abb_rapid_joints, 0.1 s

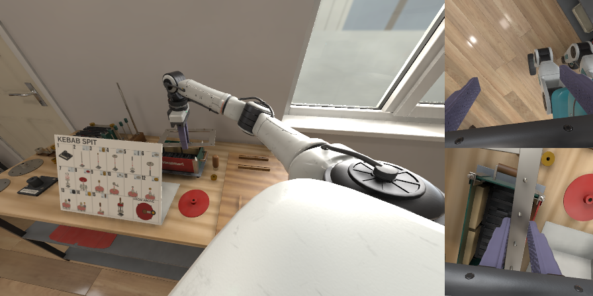R joints 79 42 -61 59 -108 104 154, 578 -388 172, 0 1 -100, -62 78 1, 28. L joints 12 127 26 129 -38 92 -135, 248 279 365, 0 0 -100, 0 -100 0, 128. Torso joints 338. Base. Head -52 38. Camera 124 -68 560, 49 -62 -61, -79 -61 0
T_ROB_R: MoveAbsJ [78.7,42.1,-60.6,59.3,-108.2,103.9,154.4], vmax, fine, tool0;
T_ROB_R: g_MoveTo 27.7;
T_ROB_L: MoveAbsJ [12.0,127.4,25.9,129.1,-37.5,92.0,-135.0], vmax, fine, tool0;
T_ROB_L: g_MoveTo 128.0;
Set_torso [338.0];
Set_base [0.0,0.0,0.0];
Set_head [-52.1,37.7];

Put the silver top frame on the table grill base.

T_ROB_R: MoveAbsJ [78.7,39.4,-60.6,57.1,-109.5,102.7,161.7], vmax, fine, tool0;
T_ROB_R: g_MoveTo 0.3;
T_ROB_L: MoveAbsJ [12.2,127.3,25.9,129.1,-37.5,92.0,-134.9], vmax, fine, tool0;
Set_base [0.0,-0.1,0.0];
